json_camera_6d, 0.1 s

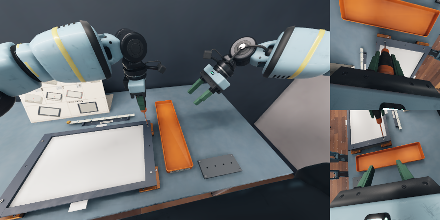R 119 -57 452, -63 62 46, -18 -70 69, 62. L -90 -24 440, 1 71 70, 13 70 -71, 29. Base. Head -10 45. Camera 493, 0 -71 -70
{"right": {"position": [0.119, -0.057, 0.452], "rotation": [-0.752, -0.357, -0.555, -0.179, -0.700, 0.692], "gripper": 0.062}, "left": {"position": [-0.090, -0.024, 0.440], "rotation": [0.992, -0.095, 0.088, 0.130, 0.697, -0.706], "gripper": 0.029}, "base": [0.000, 0.000, 0.000], "head": [-0.178, 0.780]}

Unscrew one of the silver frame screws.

{"right": {"position": [0.119, -0.056, 0.453], "rotation": [-0.752, -0.357, -0.555, -0.179, -0.699, 0.692], "gripper": 0.062}, "left": {"position": [-0.090, -0.025, 0.442], "rotation": [0.936, 0.243, -0.253, -0.351, 0.658, -0.666], "gripper": 0.000}, "base": [0.000, 0.000, 0.000], "head": [-0.178, 0.780]}
